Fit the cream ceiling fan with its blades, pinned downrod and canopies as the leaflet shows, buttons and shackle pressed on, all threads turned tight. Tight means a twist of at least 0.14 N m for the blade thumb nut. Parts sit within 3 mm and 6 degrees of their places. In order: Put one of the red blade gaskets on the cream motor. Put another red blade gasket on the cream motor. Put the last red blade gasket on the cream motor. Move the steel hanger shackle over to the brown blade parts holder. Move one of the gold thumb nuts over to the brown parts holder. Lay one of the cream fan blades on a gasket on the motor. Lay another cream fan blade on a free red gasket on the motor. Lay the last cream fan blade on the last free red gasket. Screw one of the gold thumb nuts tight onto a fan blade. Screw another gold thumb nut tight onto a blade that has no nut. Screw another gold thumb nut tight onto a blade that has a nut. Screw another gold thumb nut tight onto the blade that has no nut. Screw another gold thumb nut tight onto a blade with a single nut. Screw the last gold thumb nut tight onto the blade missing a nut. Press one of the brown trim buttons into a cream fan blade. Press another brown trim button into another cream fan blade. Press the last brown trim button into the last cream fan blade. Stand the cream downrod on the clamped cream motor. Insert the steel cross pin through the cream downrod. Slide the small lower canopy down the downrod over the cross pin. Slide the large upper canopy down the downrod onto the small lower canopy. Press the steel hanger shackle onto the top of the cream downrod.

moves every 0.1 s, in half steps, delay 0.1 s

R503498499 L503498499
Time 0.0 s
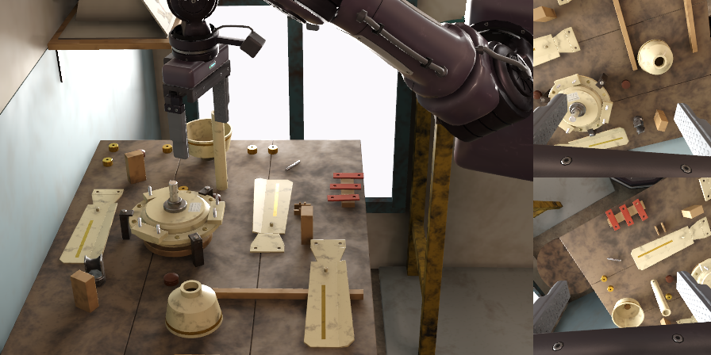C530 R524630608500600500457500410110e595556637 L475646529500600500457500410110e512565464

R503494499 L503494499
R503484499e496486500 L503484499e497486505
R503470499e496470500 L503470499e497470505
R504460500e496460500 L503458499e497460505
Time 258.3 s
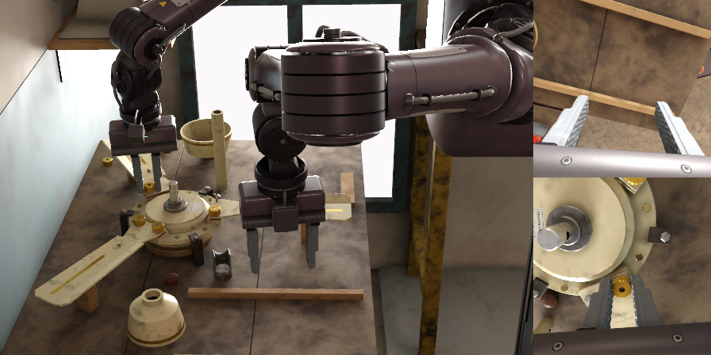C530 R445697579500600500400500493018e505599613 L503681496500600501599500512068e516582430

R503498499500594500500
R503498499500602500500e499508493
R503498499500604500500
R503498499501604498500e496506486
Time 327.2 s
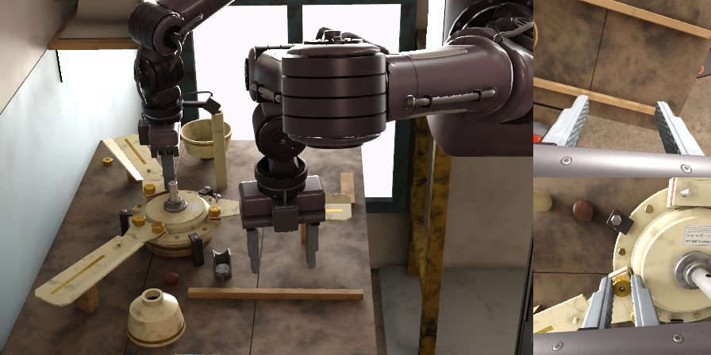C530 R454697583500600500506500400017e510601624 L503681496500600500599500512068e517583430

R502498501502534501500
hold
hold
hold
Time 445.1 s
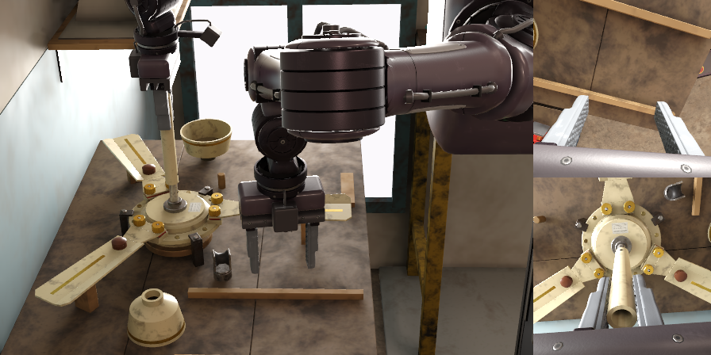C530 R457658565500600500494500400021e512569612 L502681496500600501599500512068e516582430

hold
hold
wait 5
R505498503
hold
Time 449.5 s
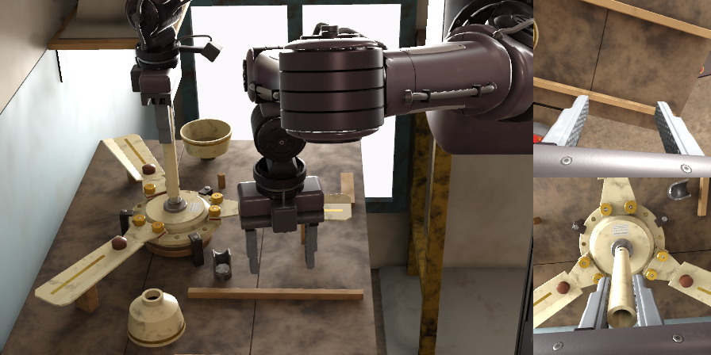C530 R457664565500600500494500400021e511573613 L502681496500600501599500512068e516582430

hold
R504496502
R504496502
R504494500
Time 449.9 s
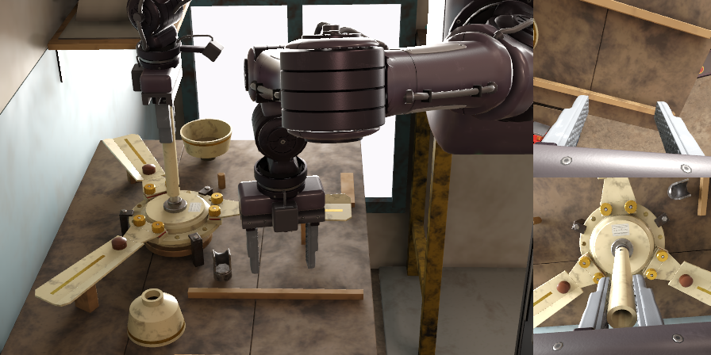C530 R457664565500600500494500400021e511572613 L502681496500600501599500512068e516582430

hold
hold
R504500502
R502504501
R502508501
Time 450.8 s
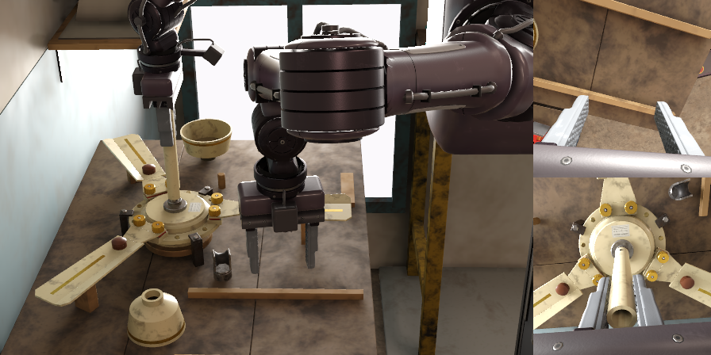C530 R457665565500600500494500400021e511573613 L502681496500600501599500512068e516582430

R502504501
hold
hold
R504500500500500500512
hold
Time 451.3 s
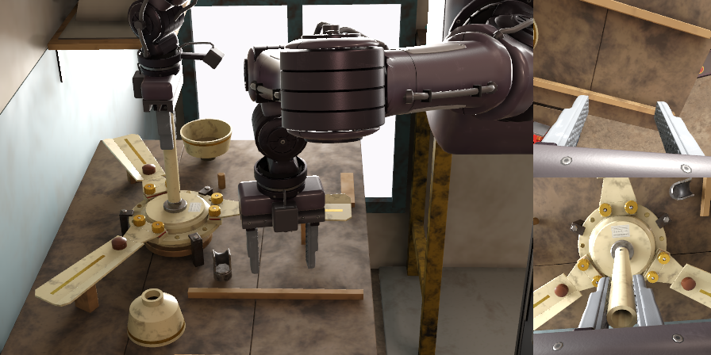C530 R457667565500600500494500400021e510574613 L502681496500600501599500512068e516582430

hold
hold
hold
R502500501
hold
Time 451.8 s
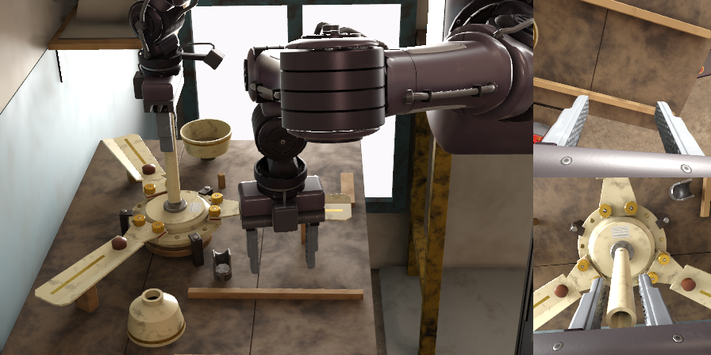C530 R457667565500600500494500400033e510574613 L502681496500600501599500512068e516582430

hold
hold
hold
hold
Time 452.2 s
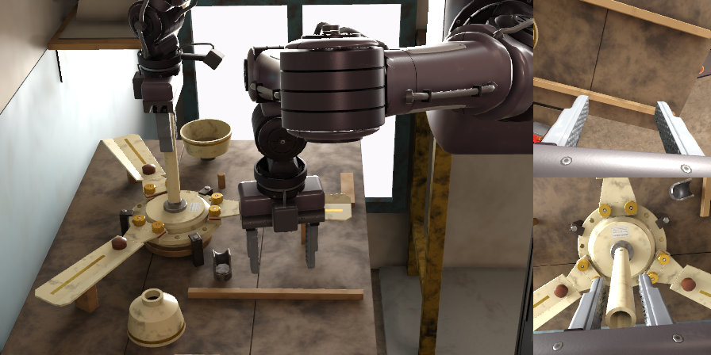C530 R457667565500600500494500400033e510574613 L502681496500600501599500512068e516582430

hold
hold
hold
hold
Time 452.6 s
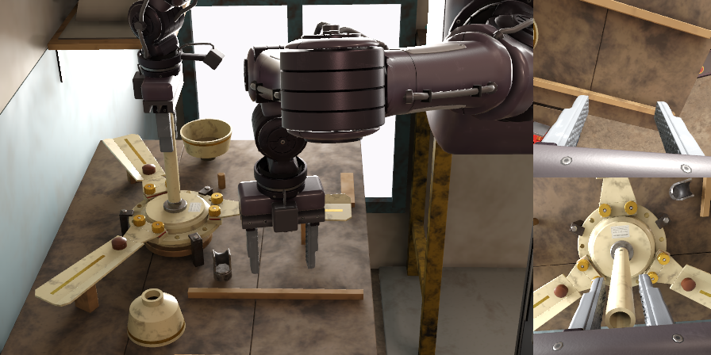C530 R457667565500600500494500400033e510574613 L502681496500600501599500512068e516582430

hold
hold
hold
hold
R504496502
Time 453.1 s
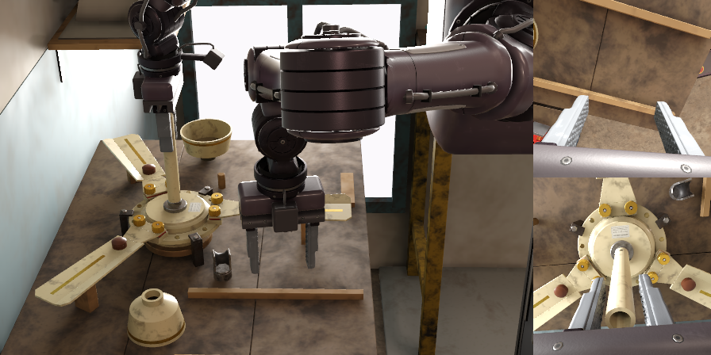C530 R457667565500600500494500400033e510574613 L502681496500600501599500512068e516582430

R504486502
R502470501
R502446501
R505426503499496502500
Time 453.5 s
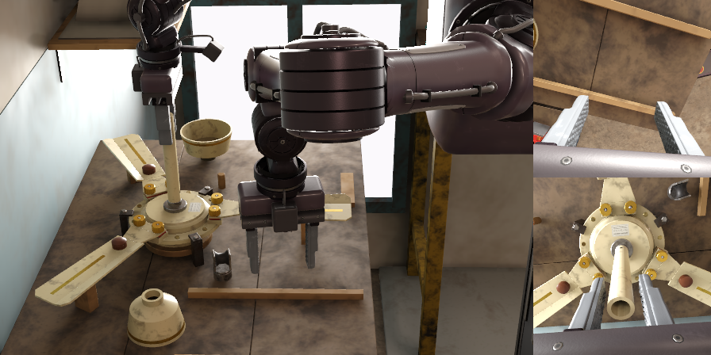C530 R457664565500600500494500400033e511573613 L502681496500600501599500512068e516582430

R510422507496488503500e523458508
R516430516495476504486
R523454529493460508500
R530482537492444511500
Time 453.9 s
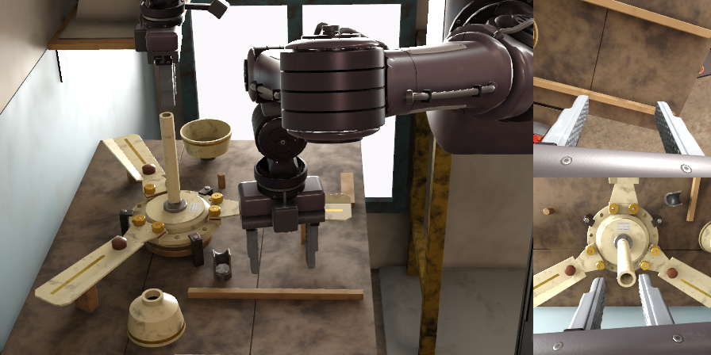C530 R459646567497600497508498400033e516564616 L502681496500600501599500512068e516582430

R537510545489432517500
R542528548490426519500e556516590
R544538549492422523500e561522585
R543542546495422527500
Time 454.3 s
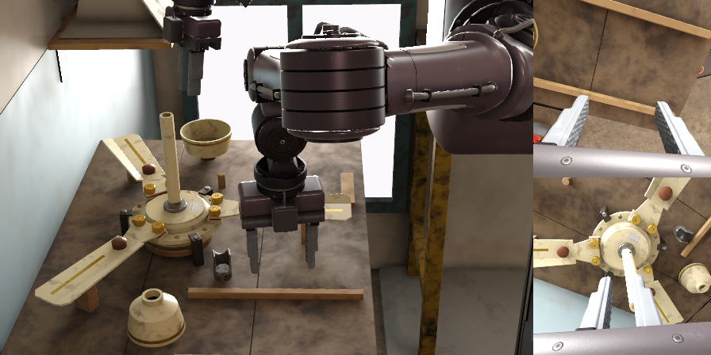C530 R467650577488598486558496419019e528565635 L502681496500600501599500512068e516582430

R543544546495424529500e566558584
R545546547499424531500e573576580
R544546549502426533500e580580571
R542546548503426536500e588584559
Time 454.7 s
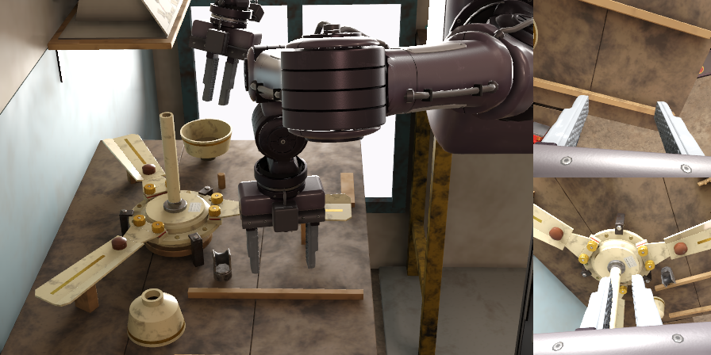C530 R476659586479594475590509459019e544577654 L502681496500600501599500512068e516582430

R542544548504426539500e598584546
R544544549508428541500e604578534
R545542547510430544500
R545544547511432547500
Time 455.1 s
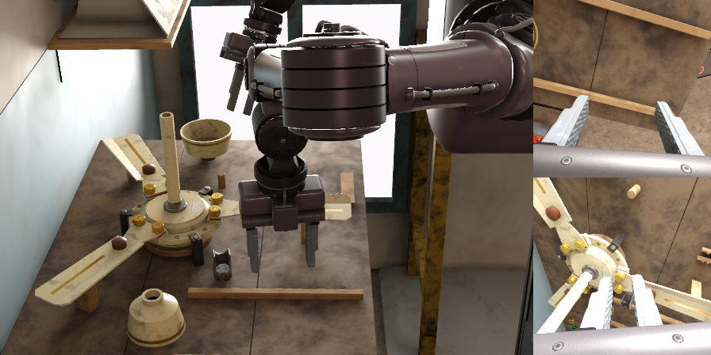C530 R486670599468587462589541519019e566595665 L502681497500600500599500512068e516582430

R543544546513434548500
R542544548514434549500
R542542548517436552500
R542542548518438555500
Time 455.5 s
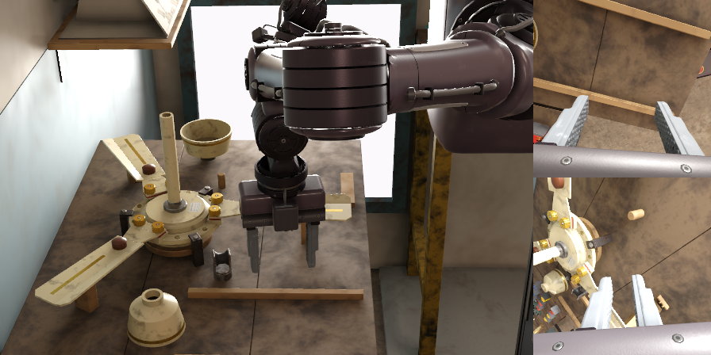C530 R495680610459577451549563560019e591606665 L503681497500600500599500512068e516582430

R542542548520442556500
R545544547520444559500e535484490
R543542546522446560500e515476497
R542542548524450561500e500474500
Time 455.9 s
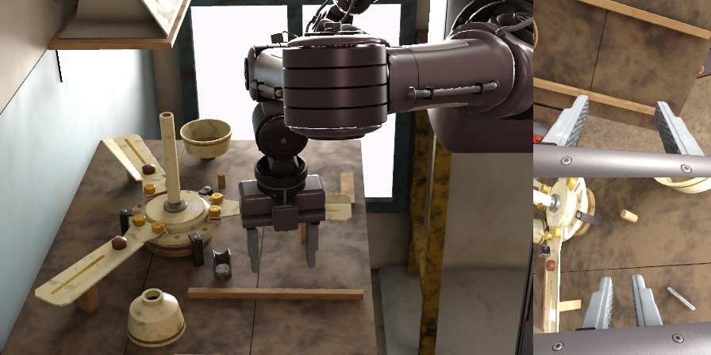C530 R505690621451565442489561578019e604606661 L503681497500600500599500512068e516582430

R542542548525452563500e478472511
R541540545527456564500e457470516
R538538539525462559500e441486516
R530534532522468553500e436502518
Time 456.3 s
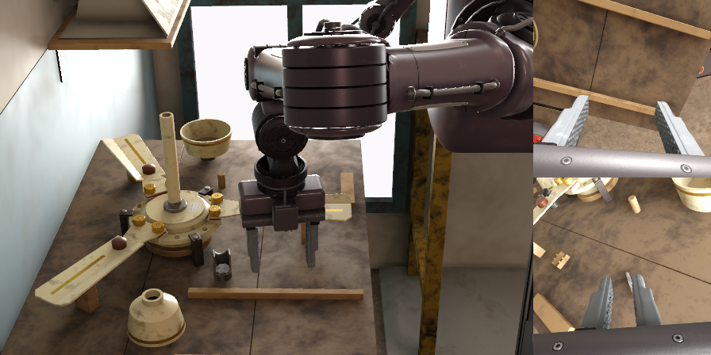C530 R514700631445552435439528574019e600599662 L502680497500600500599500512068e516582430

R519528519517478541500e440514513
R508518507513486527500e452516508
R501510498508494515500e468512505
R497506494503498506500e478510504
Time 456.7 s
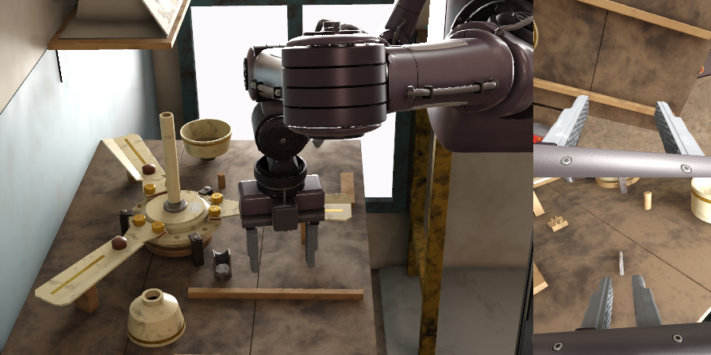C530 R517706635443545431424502565019e588601665 L502681497500600500599500512068e516582430

hold
hold
hold
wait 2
R500498496
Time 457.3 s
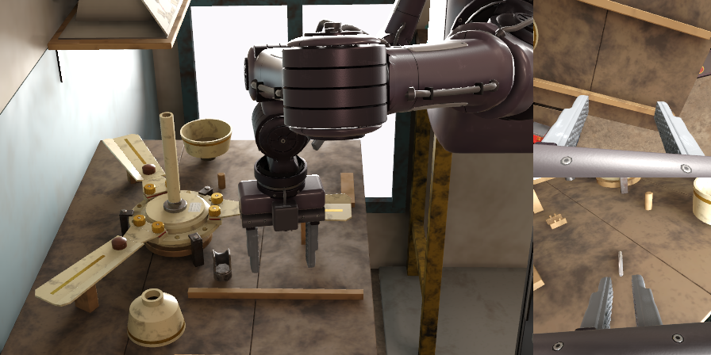C530 R517707635442544431423500564019e585602666 L502681497500600500599500512068e516582430

hold
R500498496
hold
hold
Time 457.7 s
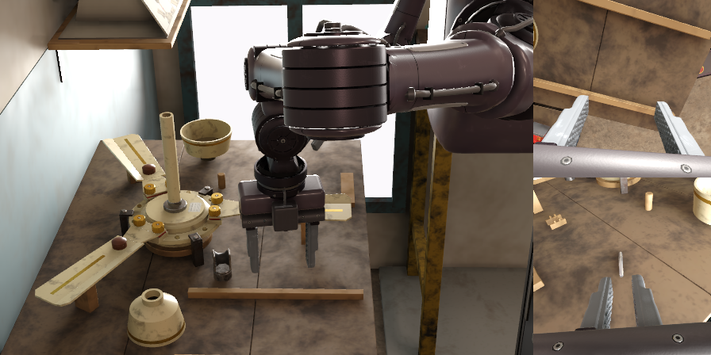C530 R517707634442544431424500564019e585602666 L502681497500600500599500512068e516582430

hold
R495504488
R486510479
R482512474499500502500
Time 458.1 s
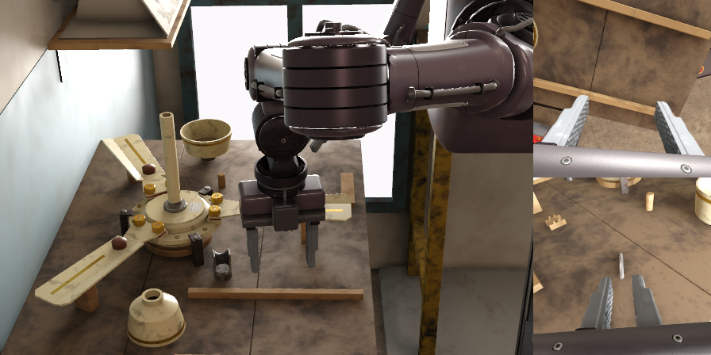C530 R516708633442544431423500564019e584602666 L503681497500600500599500512068e516582430

R484512475
R485512478
R487510482
R493504487
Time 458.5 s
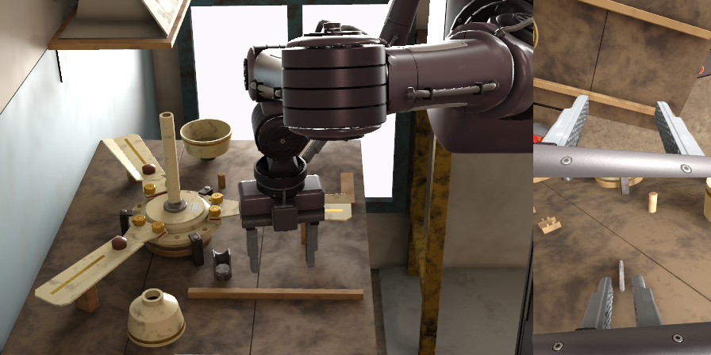C530 R511711628442544431423500564019e579605666 L502681497500600500599500512068e516582430

hold
R498500495500500500480
hold
hold
hold
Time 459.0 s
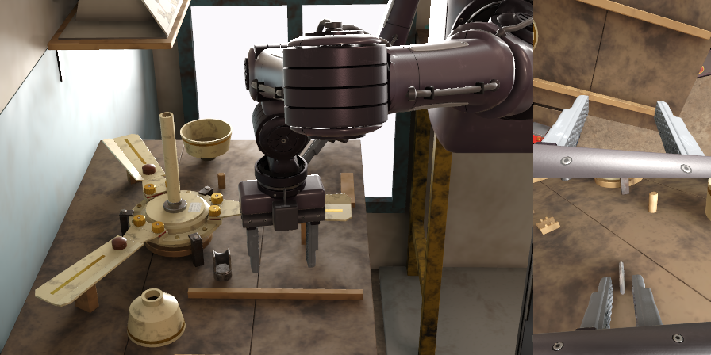C530 R511711628442544431424500564019e578606666 L503681497500600500599500512068e516582430

hold
hold
hold
hold
R500492496501502498500
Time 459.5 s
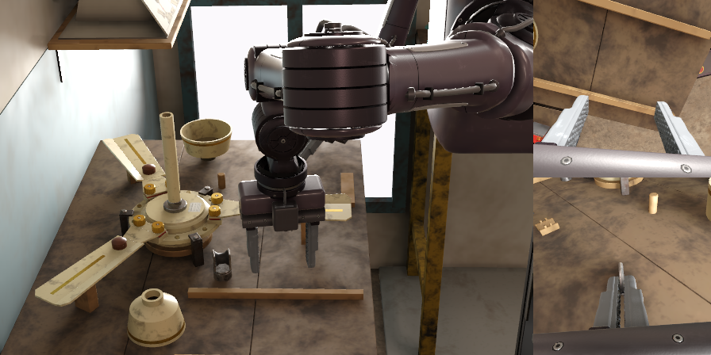C530 R511711627442543431424500564004e577606666 L502681497500600500599500512068e516582430

R496482491503504499500
R486470476504508497500
R476462460506514494500
R463460439507524492500e525480500
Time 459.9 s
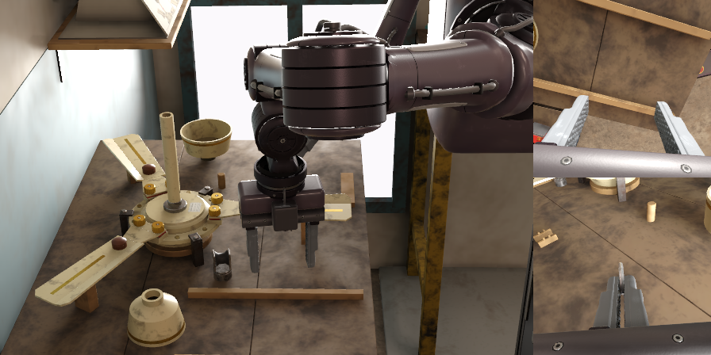C530 R509708625440545434426500567004e582603666 L502681497500600500599500512068e516582430

R452462421506534489500
R446462411504542488500
R444460406499548490500
R447458405495552493500
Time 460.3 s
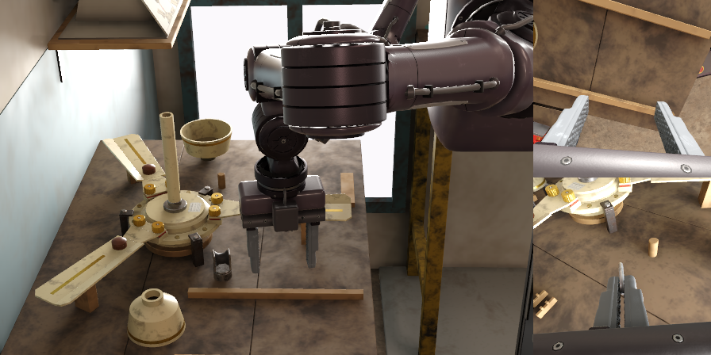C530 R497698606428553455449503586004e585601666 L503681497500600500599500512068e516581430

R450458407491554495500e408558493
R452462408492550502500e387586477
R454470409496546507500e379616455
R454480413501536510500e391638425
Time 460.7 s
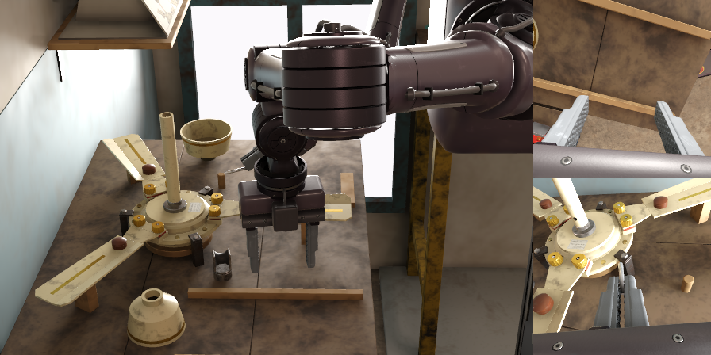C530 R485689585416552482484509598004e565613664 L502681497500600500599500512068e516582430

R455492419508528511500e417650398
R460498431513520509500e445634388
R462502445514514508500e464598399
R464502465511508506500e481560430
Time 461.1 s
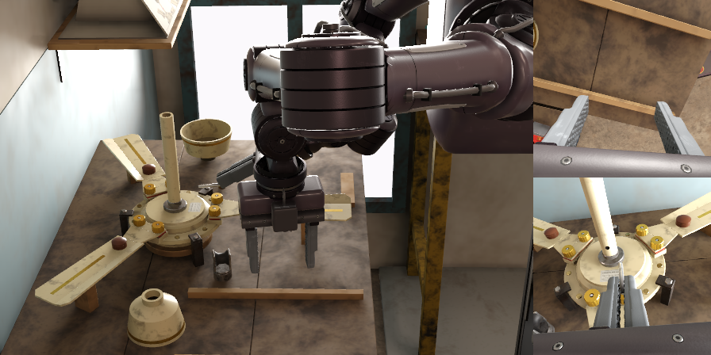C530 R475688568412547501503504600004e547643644 L502681496500600500599500512068e516582430

R475500484506504506500e494530465
R488500498e500510487
hold
R502500501
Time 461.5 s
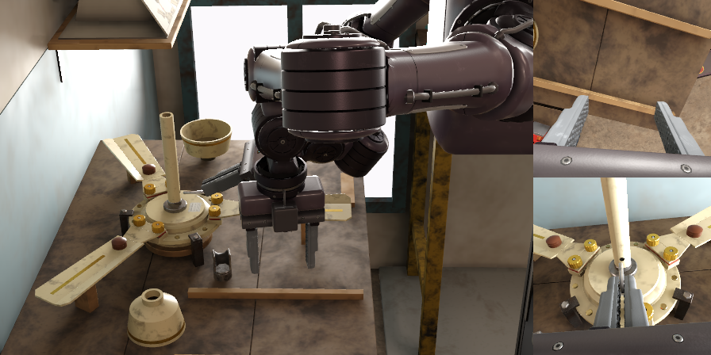C530 R470688564410544505506500600004e545652634 L502681496500600501599500512068e516582430

hold
hold
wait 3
R504498502
hold
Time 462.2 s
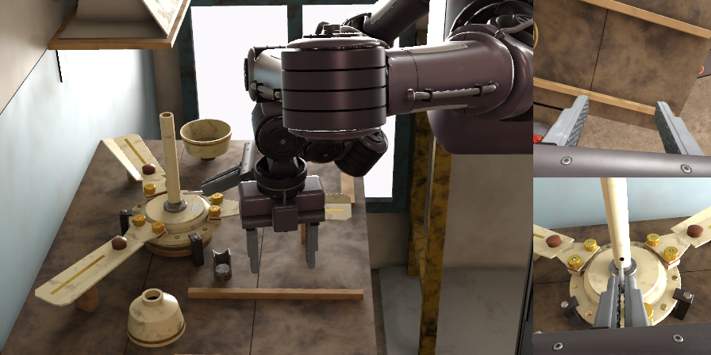C530 R470688564410544505506500600004e545652634 L502681496500600501599500512068e516582430

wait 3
R500498500
R497496501
R497496501
R496498500
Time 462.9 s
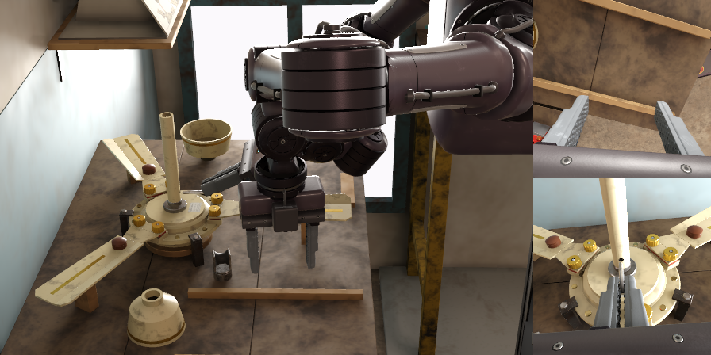C530 R470688565410544505506500600004e545652635 L502681496500600501599500512068e516582430

R493498501
R493498501
R493498501
R493498501
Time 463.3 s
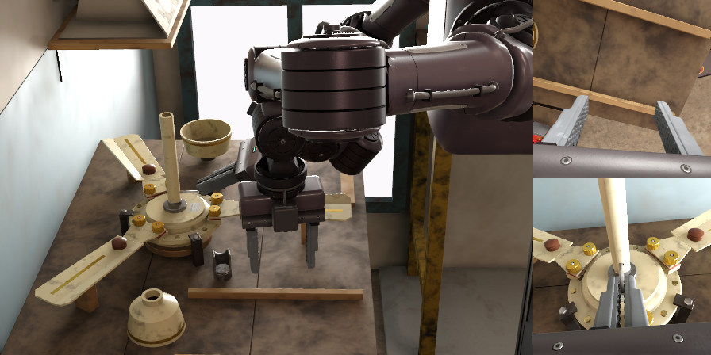C530 R468688565410544505506500600004e544651635 L502681496500600501599500512068e516582430

R493500501
R493500501
R493498501
R493498501
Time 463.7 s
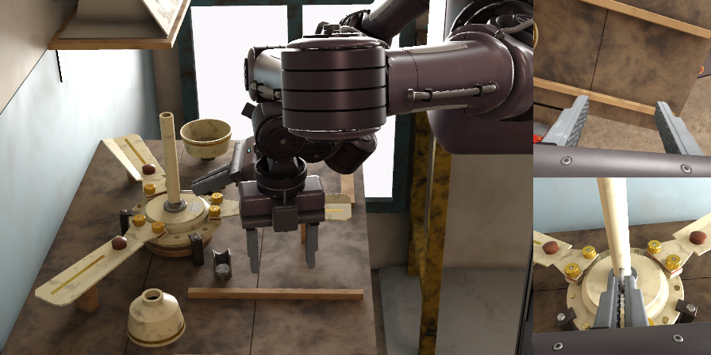C530 R466688565410544505506500600004e544651635 L502681496500600501599500512068e516582430

R493498501
R493498501
R493498501
R493498501
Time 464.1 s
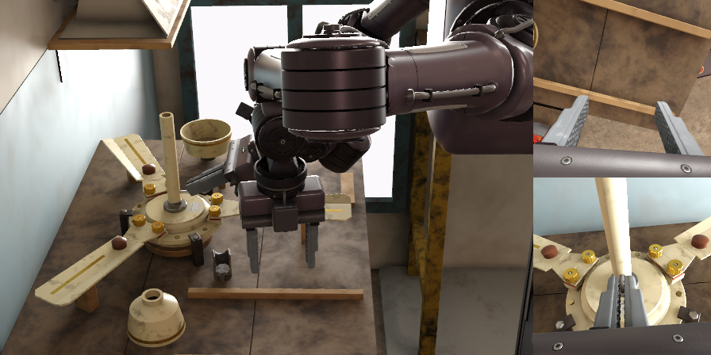C530 R463688565410544505506500600004e544650635 L502681496500600501599500512068e516582430

R493498501
R493498501
R493498501
R496500500
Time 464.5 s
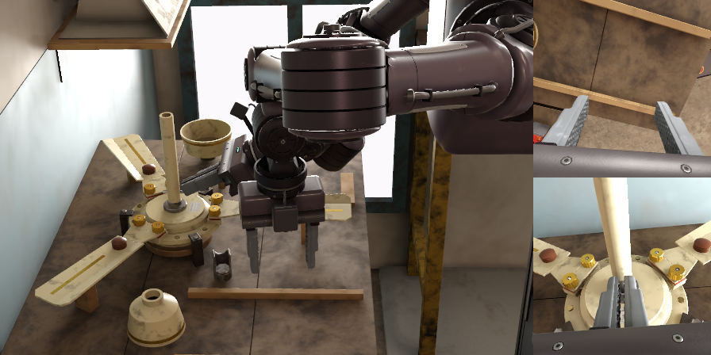C530 R461688565410544505506500600004e543650636 L502681496500600501599500512068e516582430

hold
R500498500
hold
R500498500500502500510
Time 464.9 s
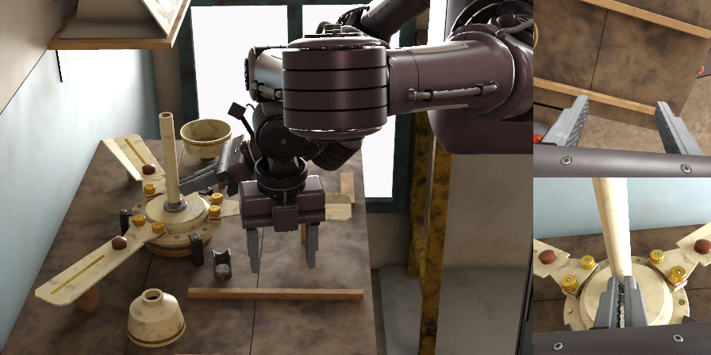C530 R461688565410544505506500600004e543650636 L503681496500600501599500512068e516582430

hold
hold
hold
hold
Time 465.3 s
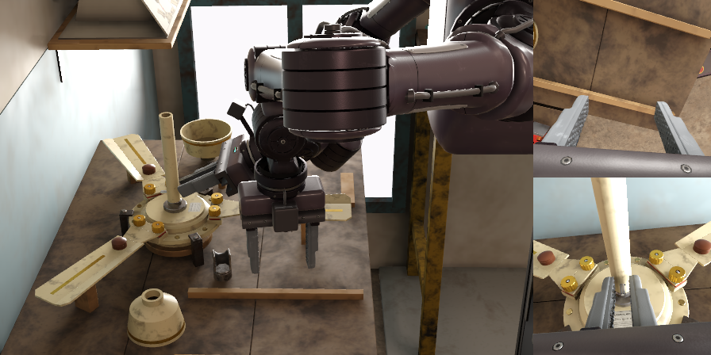C530 R460688565410544506507500600014e543650635 L502681496500600501599500512068e516582430

hold
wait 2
R514494499 L507498488
R528490499499498497500 L514498474
R551488494490494490500 L521500461
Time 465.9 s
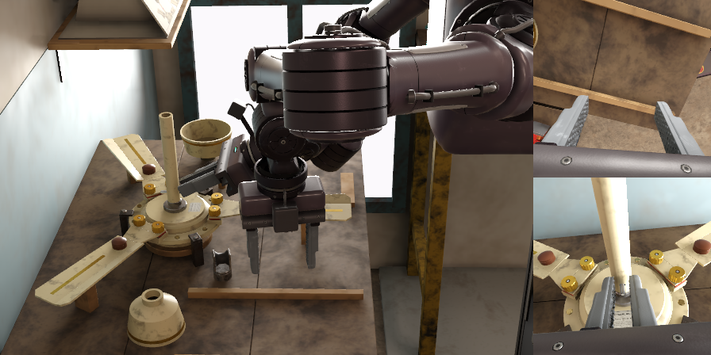C530 R461688565410544506506500600014e543650635 L503681495500600500599500512068e517582429

R568490492482488483536 L522500455
R565496485479484480500 L517498464
R550502479482482479500 L511498479498500499500
R542504477483480477500 L505500487
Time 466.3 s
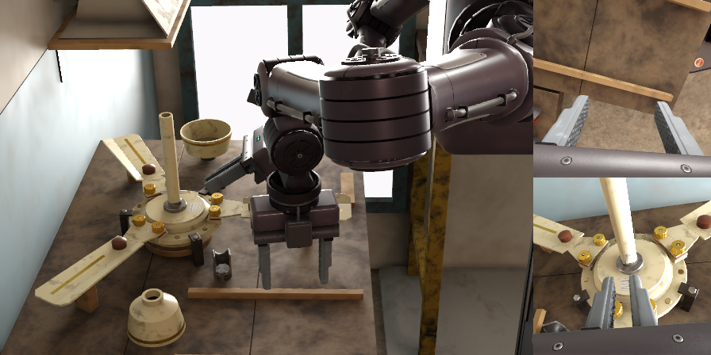C530 R472686563415552495500509600014e551645645 L507681487500600501599500512068e525584421

R530506462488474480500 L502500492
R516506441498466483500
R499504422506458489500 L504498497
R477502408514454499500
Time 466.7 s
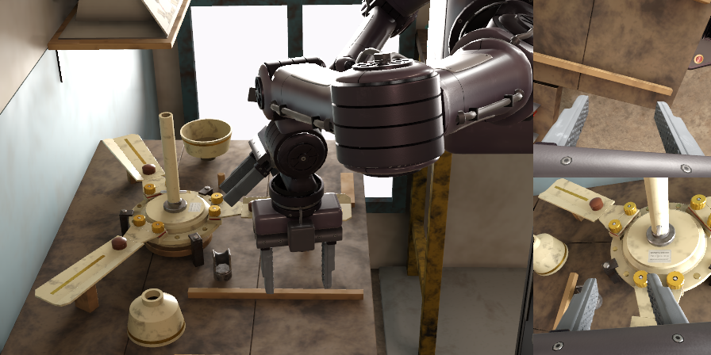C530 R480687554428564473482520596050e557642650 L507681485500600500599500512068e527585419

R462502398519454503500
R455500398518458505500 L502500501
R454498400514462508500
R456500405510470507500
